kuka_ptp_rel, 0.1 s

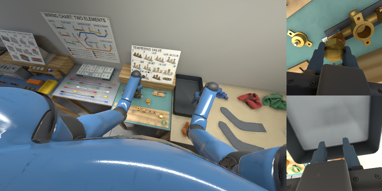R joints 18 20 87 0 -107 -18, 530 -361 141, 0 0 -100, 0 -100 0, 36. L joints -7 22 78 0 -100 147, 567 156 111, 0 0 -100, 64 76 0, 39. Torso joints 758. Base. Head 11 60. Camera 96 12 882, 49 9 -87, 19 -98 0

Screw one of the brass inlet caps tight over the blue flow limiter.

L: PTP_REL {A1 0.19, A2 0.62, A3 -1.21, A4 0.07, A5 0.41, A6 1.14}
L: GRIP(30.2)
